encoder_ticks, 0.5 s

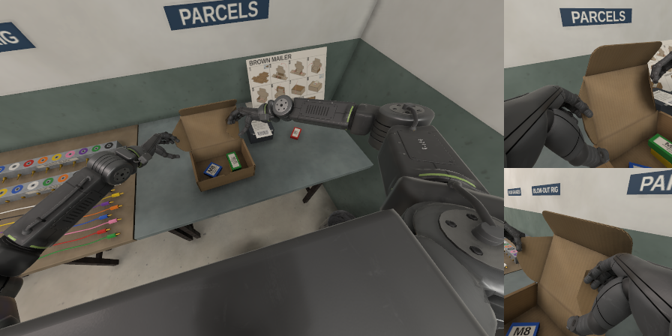R joints 70 45 -91 85 127 -19 -13, 585 -83 195, -9 64 -76, 88 40 24, 50, tips 13 8 104, 17 70 105, 2 71 106, -11 71 102, -23 73 92. L joints 35 55 -52 108 49 -28 54, 546 140 194, 15 -62 -77, -97 8 -24, 52, tips 13 -8 105, 17 -66 106, 2 -78 106, -11 -71 102, -23 -73 92. Torso joints 857. Base. Head -16 58. Camera 119 -17 662, 50 -14 -85, -27 -96 0
2847,2565,1012,3020,3492,1830,1896,50,13,8,104,17,70,105,2,71,106,-11,71,102,-23,73,92,2449,2669,1461,3279,2609,1731,2661,52,13,-8,105,17,-66,106,2,-78,106,-11,-71,102,-23,-73,92,857,0,0,2048,1870,2713

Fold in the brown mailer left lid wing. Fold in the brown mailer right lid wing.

2831,2568,963,3045,3459,1781,1918,51,13,8,104,18,70,105,3,72,105,-11,71,102,-23,73,92,2441,2667,1392,3287,2687,1710,2601,49,13,-8,105,17,-78,104,6,-61,103,-11,-71,102,-23,-73,92,857,0,0,2048,1870,2713
